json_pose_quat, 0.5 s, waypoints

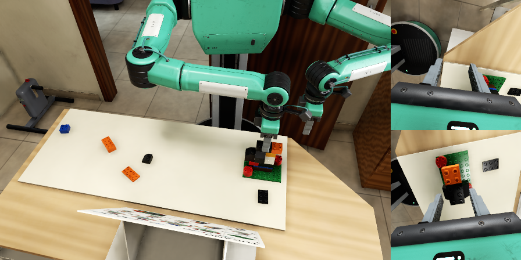R 572 80 158, 0 0 -100, 98 -18 0, 52. L 459 237 110, 1 0 -100, 98 -18 1, 52. Base. Camera 1188 -89 877, -68 -5 -73, -3 100 -5
{"right": {"position": [0.572, 0.080, 0.158], "rotation": [0.002, -0.769, -0.639, 0.000], "gripper": 0.052}, "left": {"position": [0.459, 0.237, 0.110], "rotation": [0.003, 0.767, 0.642, 0.002], "gripper": 0.052}, "base": [0.000, 0.000, 0.000]}

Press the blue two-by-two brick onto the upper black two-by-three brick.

{"right": {"position": [0.545, -0.020, 0.168], "rotation": [0.003, -0.766, -0.643, 0.000]}, "left": {"position": [0.459, 0.236, 0.111], "rotation": [-0.001, 0.766, 0.642, 0.000]}}
